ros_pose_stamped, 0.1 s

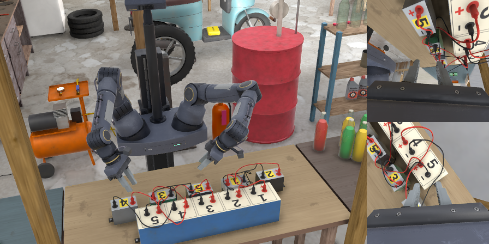R 624 -206 262, 23 39 -89, 87 -50 1, 34. L 547 92 241, -26 -58 -77, 91 -41 1, 35. Base. Camera 1856 -227 1282, -83 16 -53, 22 97 -5
right_pose: {position: {x: 0.6243, y: -0.2063, z: 0.2621}, orientation: {x: -0.841, y: -0.487, z: -0.205, w: 0.114}}
right_gripper: {position: 0.0340}
left_pose: {position: {x: 0.5471, y: 0.0919, z: 0.2410}, orientation: {x: 0.792, y: 0.510, z: -0.281, w: 0.186}}
left_gripper: {position: 0.0354}
base: {forward: 0.0000, left: 0.0000, turn_left: 0.000}

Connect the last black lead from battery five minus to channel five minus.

right_pose: {position: {x: 0.6226, y: -0.2088, z: 0.2711}, orientation: {x: -0.841, y: -0.487, z: -0.205, w: 0.115}}
right_gripper: {position: 0.0667}
left_pose: {position: {x: 0.5550, y: 0.1086, z: 0.2661}, orientation: {x: 0.791, y: 0.509, z: -0.284, w: 0.186}}
left_gripper: {position: 0.0682}
base: {forward: -0.0001, left: -0.0001, turn_left: 0.000}
